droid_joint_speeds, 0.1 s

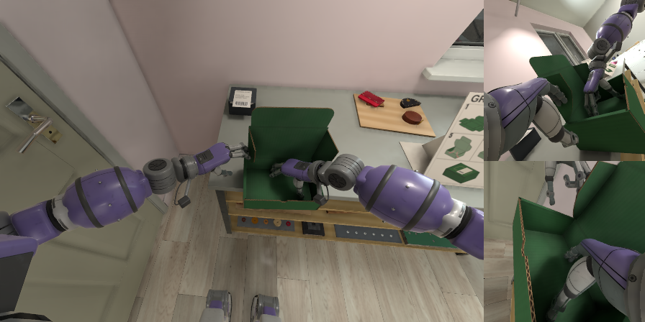R joints 52 49 -69 101 54 -36 -3, 426 -117 815, 3 3 -100, 61 79 5, 96, tips 14 -16 121, 24 105 124, 7 104 126, -10 41 66. L joints 37 51 -57 106 -31 7 75, 430 50 909, 37 -54 -75, -43 62 -66, 68, tips 15 -4 124, 23 -86 126, 6 -89 125, -10 -40 66. Torso joints 500. Base. Head 5 55. Camera 116 7 1382, 57 5 -82, 9 -100 0

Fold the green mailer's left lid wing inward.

[0.00, 0.00, 0.00, 0.00, 0.00, 0.00, 0.00, 0.06, 0.001, 0.017, -0.006, 0.000, 0.000, 0.000, 0.000, 0.000, 0.000, 0.000, 0.000, 0.000, 0.35, -0.11, -0.47, 0.16, 0.09, -0.70, 0.05, 0.26, 0.000, 0.000, 0.000, 0.000, 0.000, 0.000, 0.000, 0.000, 0.000, 0.000, 0.000, 0.000, 0.000, 0.000, 0.000, 0.00, 0.00, 0.00]
